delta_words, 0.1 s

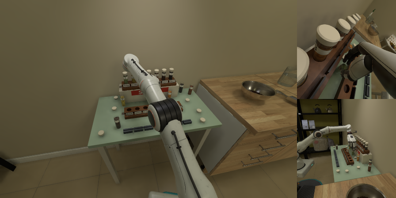R 17 513 714, 0 100 -1, 96 0 27, 32, tips 21 40 177, 33 93 178, 9 93 178, -14 57 94, -31 56 84. Base. Head 7 38. Camera 614, 0 62 78, 100 0 0

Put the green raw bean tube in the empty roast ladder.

R down 7 tipaway 0 close 8t500505500i500494500m500495500r500500500l500500500 B500500500
